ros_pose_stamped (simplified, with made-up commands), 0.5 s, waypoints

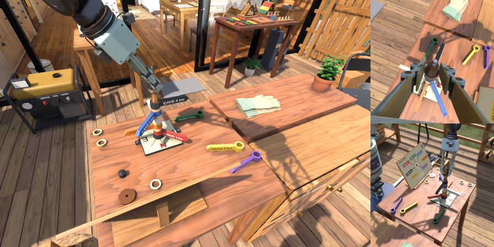R 919 9 288, 14 -51 -85, -96 -26 0, 39. Base. Camera 350 144 617, 66 -32 -68, -41 -91 3
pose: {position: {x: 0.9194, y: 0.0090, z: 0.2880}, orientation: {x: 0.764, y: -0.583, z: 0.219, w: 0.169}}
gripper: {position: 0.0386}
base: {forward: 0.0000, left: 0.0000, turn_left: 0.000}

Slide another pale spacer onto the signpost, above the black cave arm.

pose: {position: {x: 0.9191, y: 0.0094, z: 0.2393}, orientation: {x: 0.765, y: -0.582, z: 0.218, w: 0.167}}
gripper: {position: 0.0559}
base: {forward: 0.0001, left: 0.0001, turn_left: 0.000}
